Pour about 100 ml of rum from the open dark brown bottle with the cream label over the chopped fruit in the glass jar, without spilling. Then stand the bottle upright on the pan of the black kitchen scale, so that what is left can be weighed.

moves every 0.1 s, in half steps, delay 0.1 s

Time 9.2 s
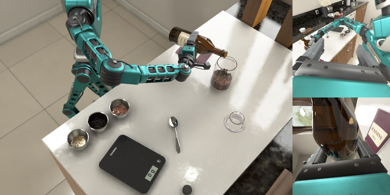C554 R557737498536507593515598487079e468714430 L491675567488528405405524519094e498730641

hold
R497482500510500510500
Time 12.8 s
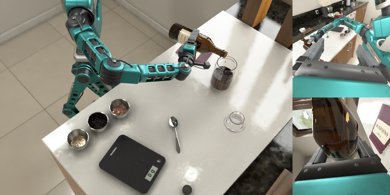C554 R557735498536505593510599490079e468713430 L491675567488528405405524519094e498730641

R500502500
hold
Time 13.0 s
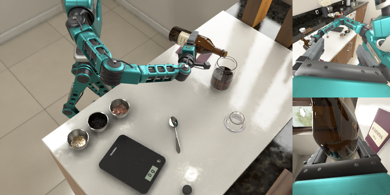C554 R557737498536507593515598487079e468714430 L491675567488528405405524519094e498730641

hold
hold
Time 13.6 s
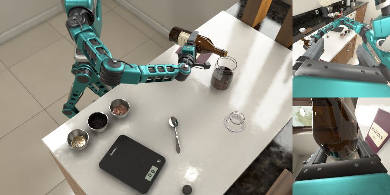C554 R557737498536507593515598487079e468714430 L491675567488528405405524519094e498730641

hold
hold
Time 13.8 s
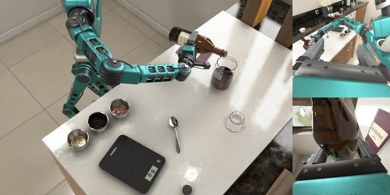C554 R557737498536507593515598487079e468714430 L491675567488528405405524519094e498730641

hold
hold
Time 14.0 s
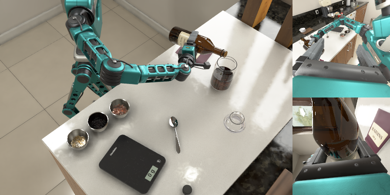C554 R557737498536507593515598487079e468714430 L491675567488528405405524519094e498730641

hold
hold
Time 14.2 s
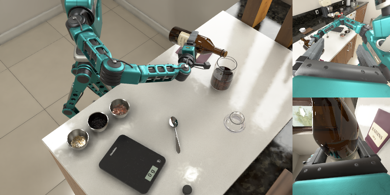C554 R557737498536507593515598487079e468713430 L491675567488528405405524519094e498730641

hold
hold
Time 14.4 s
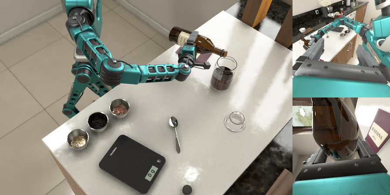C554 R557737498536507593515598487079e468713430 L491675567488528405405524519094e498730641

hold
hold
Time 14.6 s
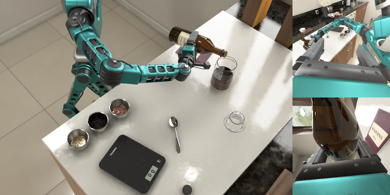C554 R557737498536507593515598487079e468714430 L491675567488528405405524519094e498730641

hold
hold
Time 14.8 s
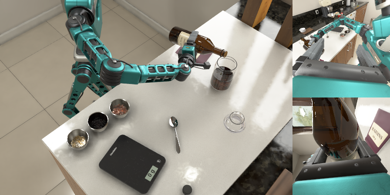C554 R557737498536507593515598487079e468714430 L491675567488528405405524519094e498730641

hold
hold
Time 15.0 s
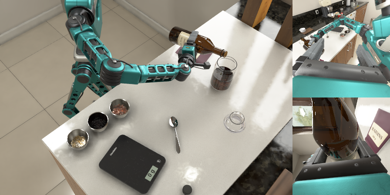C554 R557737498536507593515598487079e468714430 L491675567488528405405524519094e498730641

hold
hold
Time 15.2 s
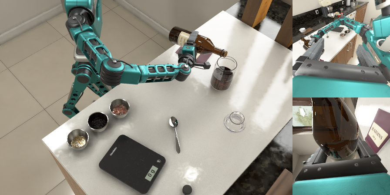C554 R557737498536507593515598487079e468714430 L491675567488528405405524519094e498730641

hold
hold
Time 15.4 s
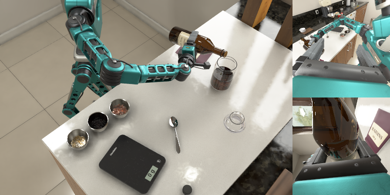C554 R557737498536507593515598487079e468714430 L491675567488528405405524519094e498730641

hold
hold
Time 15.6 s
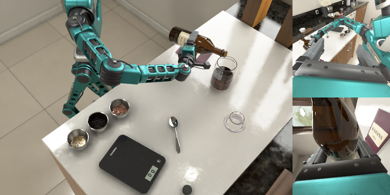C554 R557737498536507593515598487079e468714430 L491675567488528405405524519094e498730641

hold
hold
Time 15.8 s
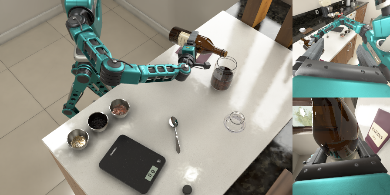C554 R557737498536507593515598487079e468714430 L491675567488528405405524519094e498730641

hold
hold
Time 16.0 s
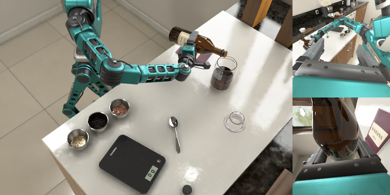C554 R557737498536507593515598487079e468714430 L491675567488528405405524519094e498730641

hold
hold
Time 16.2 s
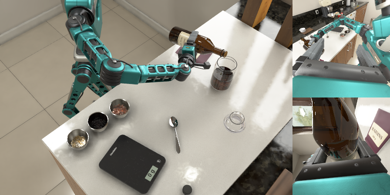C554 R557737498536507593515598487079e468714430 L491675567488528405405524519094e498730641

hold
hold
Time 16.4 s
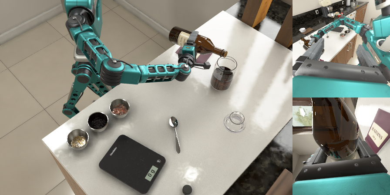C554 R557737498536507593515598487079e468714430 L491675567488528405405524519094e498730641

hold
hold
